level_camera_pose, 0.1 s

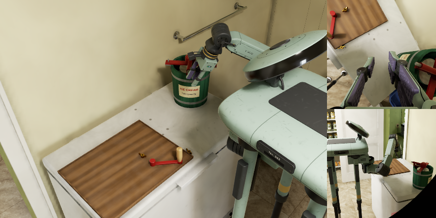R 96 781 1180, -39 90 18, -19 -27 95, 31. Base. Camera 1067, -3 62 78, 100 4 0
R524695545461590518481473595031 B500500500

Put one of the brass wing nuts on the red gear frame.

R522697538460590517456465583031
